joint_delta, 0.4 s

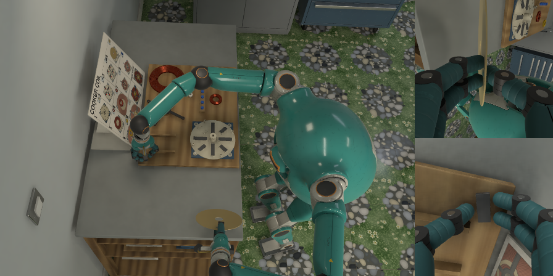R joints 114 46 -87 57 101 -81 32, 658 -172 31, 0 1 -100, 100 5 0, 20, tips 0 -19 145, 12 18 146, -12 18 146. L joints 102 96 -75 99 -28 77 -85, 447 237 177, -21 -74 -64, -17 -62 77, 0, tips 0 7 145, 12 -7 146, -12 -6 147. Torso joints 382. Base. Camera 644 660 1552, -15 -49 -86, -98 21 4

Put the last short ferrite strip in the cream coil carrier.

R500500501499500499499494t500506501i500495500m500495501 L500500500500501500500500t500486492i500508497m500507497 B500500500
